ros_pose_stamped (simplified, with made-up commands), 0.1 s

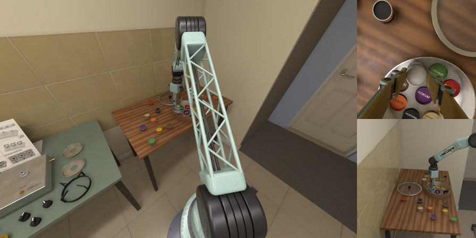R 836 -458 89, 0 1 -100, 30 -95 -1, 55. Base. Camera 46 157 769, 59 -47 -65, -62 -78 0
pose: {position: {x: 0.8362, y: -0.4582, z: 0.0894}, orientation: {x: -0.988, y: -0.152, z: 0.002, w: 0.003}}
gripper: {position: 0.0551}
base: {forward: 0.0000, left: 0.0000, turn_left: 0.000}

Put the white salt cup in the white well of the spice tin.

pose: {position: {x: 0.8362, y: -0.4582, z: 0.0674}, orientation: {x: -0.988, y: -0.152, z: -0.001, w: 0.000}}
gripper: {position: 0.0378}
